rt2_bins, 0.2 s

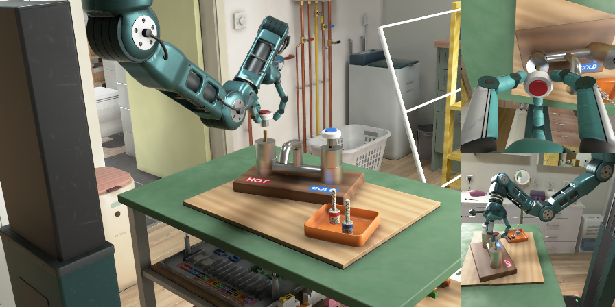R 587 147 213, 0 0 -100, -31 -95 0, 44, tips 0 -30 152, 27 16 152, -26 15 152. Base. Camera -512 -925 631, 63 70 -32, 73 -68 -6

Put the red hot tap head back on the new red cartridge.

0 129 128 124 128 128 128 204 128 128 128 128 128 128 128 128 128 128 128 128
